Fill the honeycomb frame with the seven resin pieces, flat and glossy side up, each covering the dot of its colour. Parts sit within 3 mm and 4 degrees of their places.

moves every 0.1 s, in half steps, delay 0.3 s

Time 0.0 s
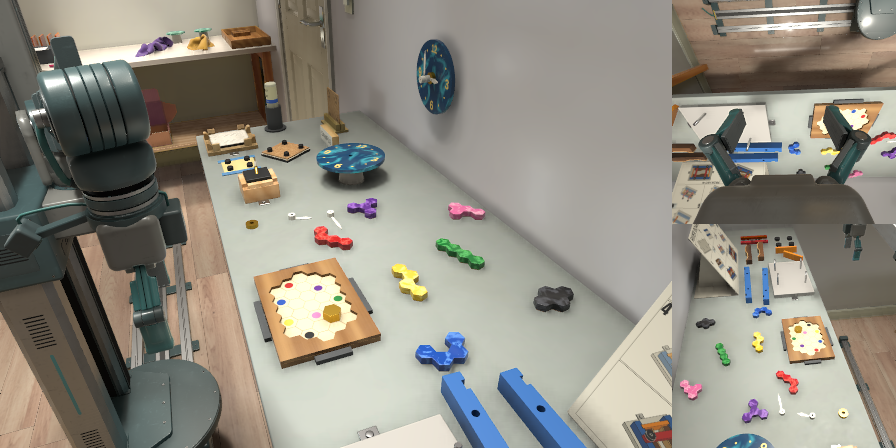C531 R446586351500600500469500595096e434536372

hold
B500499503
B500496512
B500492525
B500487538
B499483549
B498479559
B498477567
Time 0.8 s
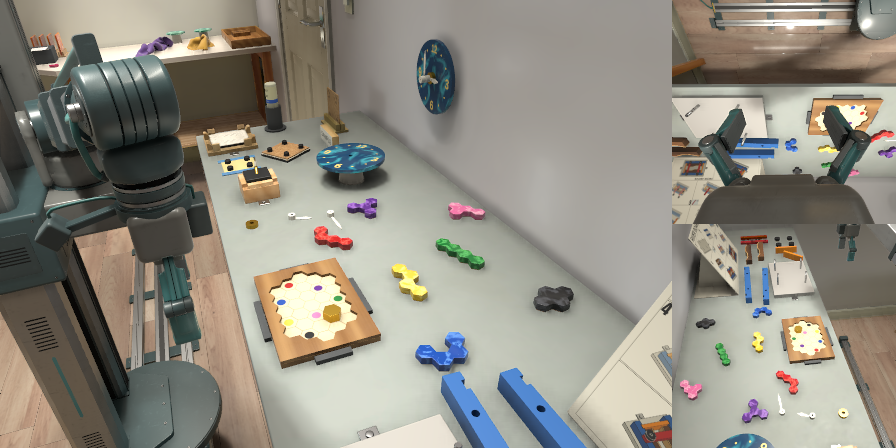C531 R457586356500600500463500593096e443536375

B497475573
B494474577
B492473579
B492473579
B491475576
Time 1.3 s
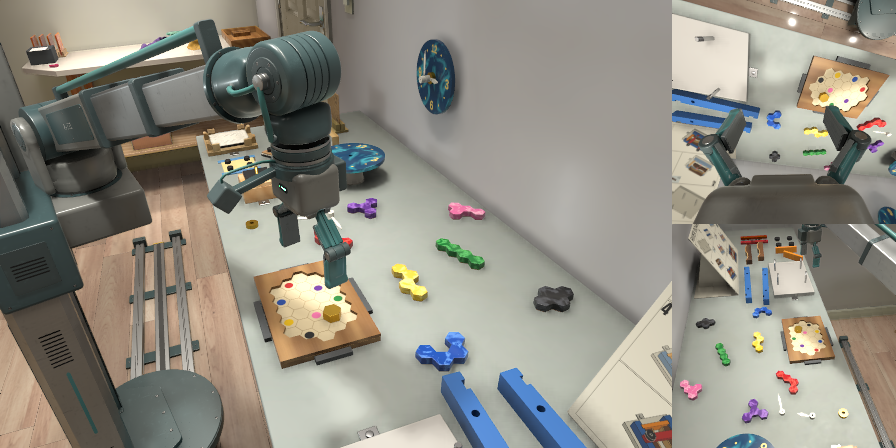C531 R494586378500600500441500581096e476536394

B489478571
B489480564
B490483556
B492487547
B494491535
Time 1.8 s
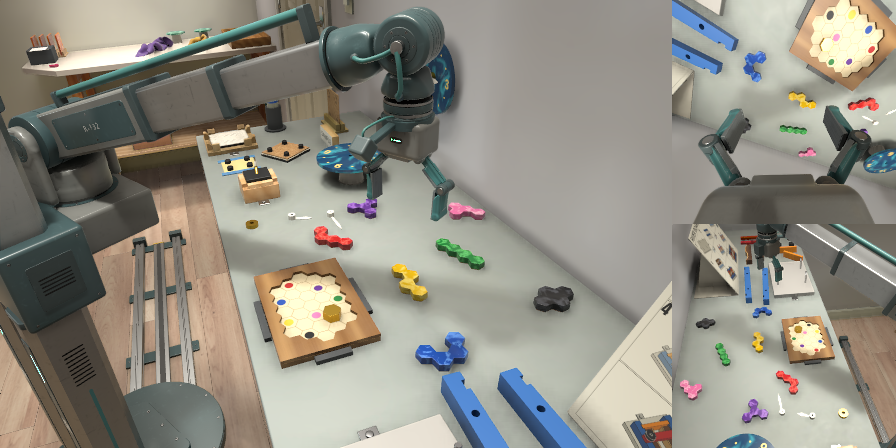C531 R523586410500600500422500562096e501536420

B495494522
B498497510
hold
hold
hold
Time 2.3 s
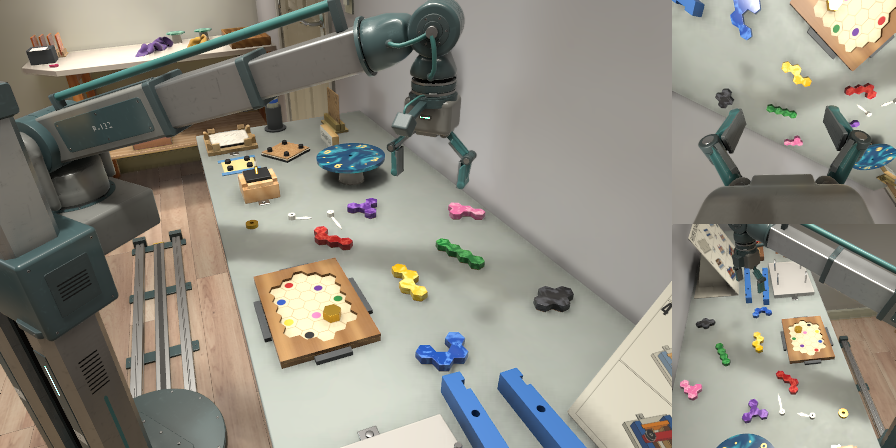C531 R532586425500600500415500553096e509536433

hold
hold
hold
hold
hold
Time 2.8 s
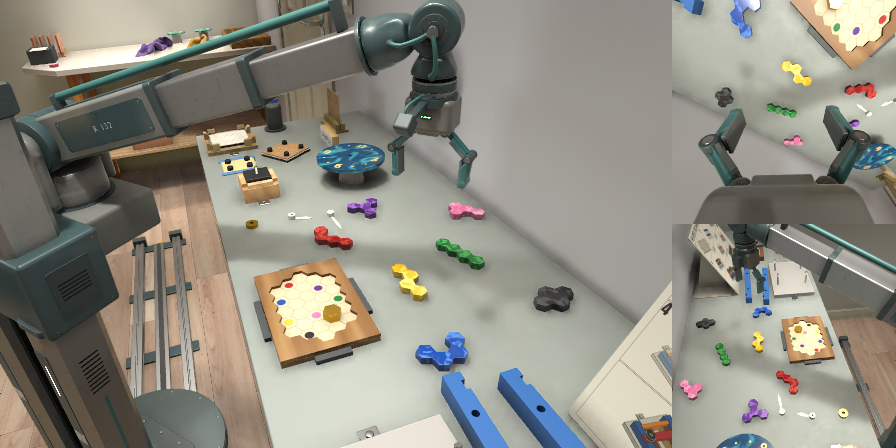C531 R532586425500600500415500553096e509536433

R506500499500502500472
R514500499500504500500
R536502494500510500500
R561506491500518500500
R588520485500526500500
R609538483500532500500
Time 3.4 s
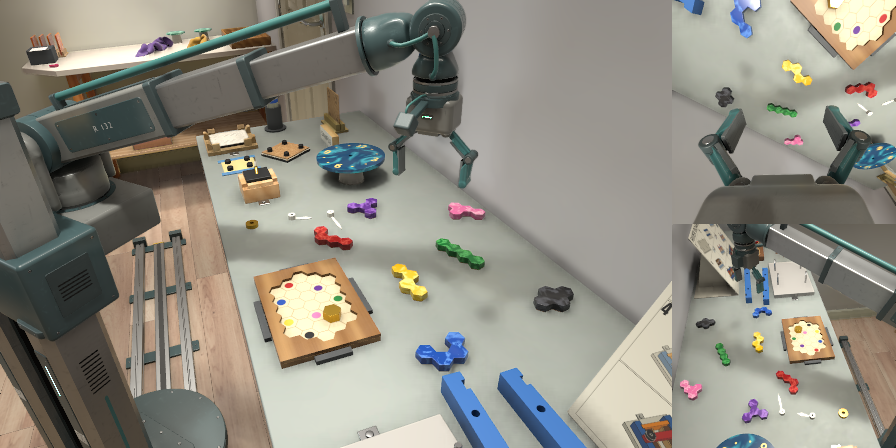C531 R532586425500600500415500553096e510535433

R621562481500536500500
R625584482500536500500
R626598480500538500500
R626606480500538500500
R626610480500538498500
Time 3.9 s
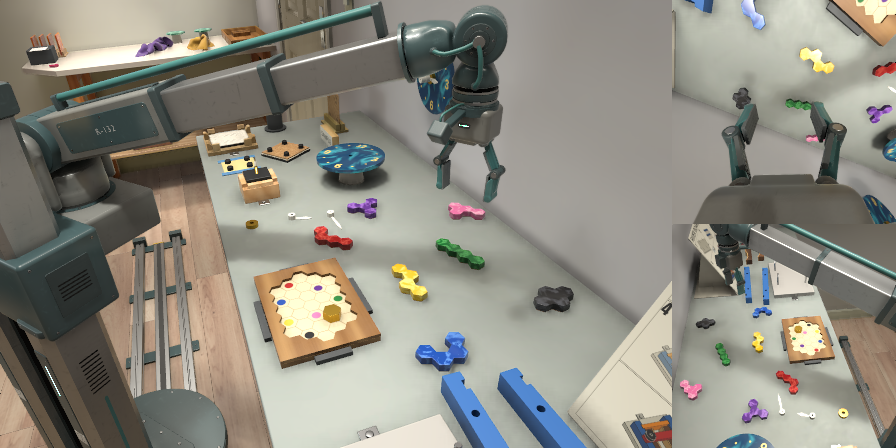C531 R551592422500600500427500569068e530542429

R624610480500536498500
R613612482500534498500
R598610485500530500500
R571602488500522500500
R544588494
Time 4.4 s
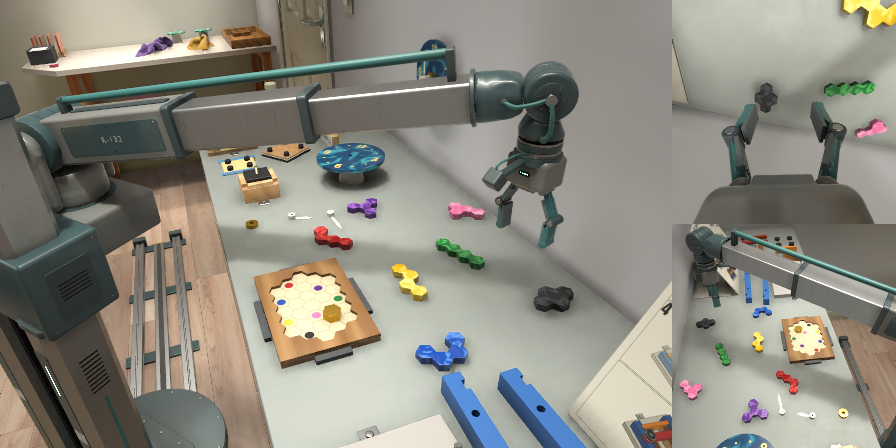C531 R575612418500600500446500584068e554560425

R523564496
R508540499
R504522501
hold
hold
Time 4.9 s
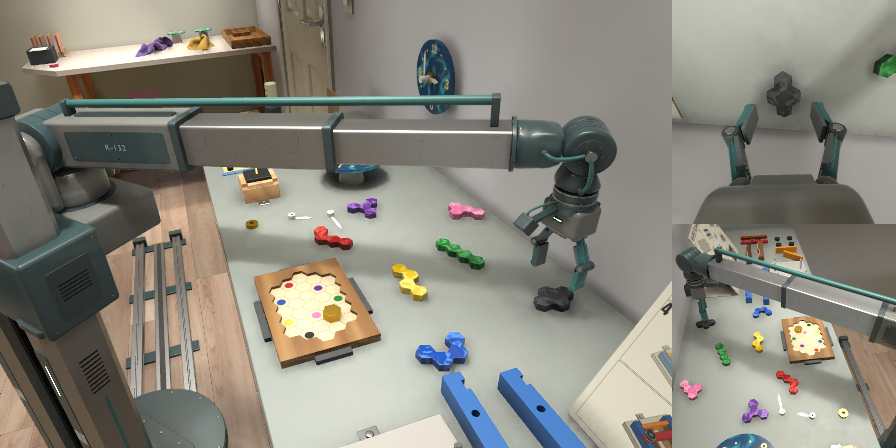C531 R586629417499600500457499590068e563573423

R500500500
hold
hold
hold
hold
